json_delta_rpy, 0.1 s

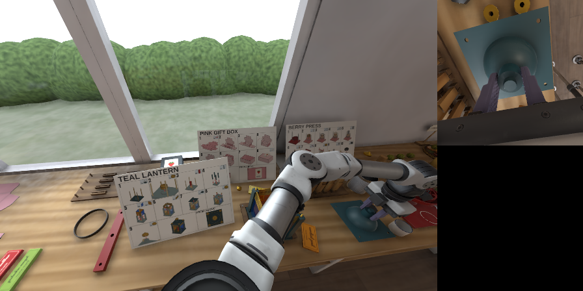R 458 -622 120, 0 0 -100, -100 2 0, 33. Base. Head -7 39. Camera 255 -11 674, 77 -9 -63, -12 -99 0

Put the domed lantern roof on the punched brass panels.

{"arm": {"position": {"x": 0.0, "y": -0.1, "z": 24.5}, "grip": 0.00}}
